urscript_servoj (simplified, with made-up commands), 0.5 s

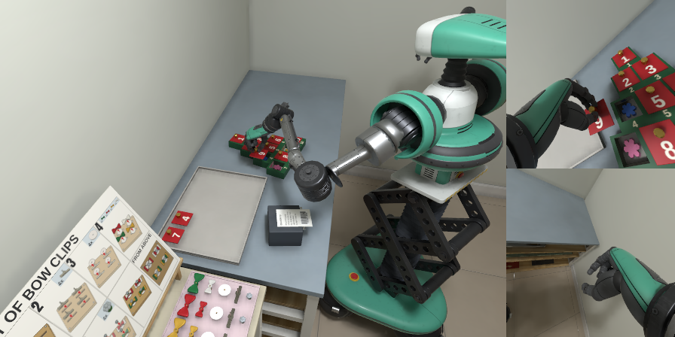R joints 20 60 37 131 73 -114 21, 364 -385 344, 0 0 -100, 100 -1 0, 10, tips 15 29 124, 15 65 126, 6 44 74, -10 40 66, -22 39 59. L joints 25 64 -19 111 33 -81 62, 513 397 106, 0 1 -100, -82 -57 0, 8, tips 15 -35 124, 23 -58 125, 6 -59 125, -10 -42 56, -22 -41 51. Torso joints 231. Base. Camera -377 1042 928, 63 -44 -64, -58 -81 0
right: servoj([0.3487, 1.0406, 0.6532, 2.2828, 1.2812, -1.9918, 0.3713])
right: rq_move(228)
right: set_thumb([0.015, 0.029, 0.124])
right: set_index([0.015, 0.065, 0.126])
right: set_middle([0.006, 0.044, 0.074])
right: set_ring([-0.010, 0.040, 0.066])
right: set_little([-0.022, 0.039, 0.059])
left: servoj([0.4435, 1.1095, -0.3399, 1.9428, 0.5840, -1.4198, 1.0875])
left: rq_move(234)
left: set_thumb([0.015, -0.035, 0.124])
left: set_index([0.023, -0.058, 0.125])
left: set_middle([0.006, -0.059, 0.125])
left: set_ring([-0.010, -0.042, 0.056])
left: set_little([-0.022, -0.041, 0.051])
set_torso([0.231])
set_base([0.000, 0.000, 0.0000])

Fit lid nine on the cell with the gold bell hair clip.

right: servoj([0.3504, 1.0412, 0.6542, 2.2822, 1.2832, -1.9926, 0.3718])
right: rq_move(226)
right: set_little([-0.021, 0.040, 0.059])
left: servoj([0.6516, 0.8328, -0.5804, 2.0005, 0.3886, -1.6588, 1.1788])
left: rq_move(255)
left: set_thumb([0.016, -0.045, 0.121])
left: set_index([0.022, -0.053, 0.123])
left: set_middle([0.006, -0.054, 0.123])
left: set_ring([-0.010, -0.042, 0.057])
set_base([0.000, 0.000, 0.0001])
